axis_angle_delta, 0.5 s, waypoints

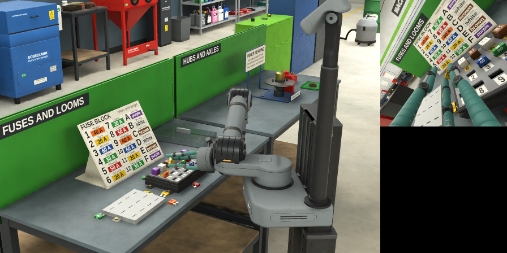R 419 -370 947, 88 -43 -19, -45 -89 -11, 34. Base. Camera 426 1730 1875, -4 -94 -35, -100 4 0

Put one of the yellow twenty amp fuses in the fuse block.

position: -0.7 -4.4 -2.9; rotation: 0.64 -0.68 -0.37 27.2; gripper: 0.0
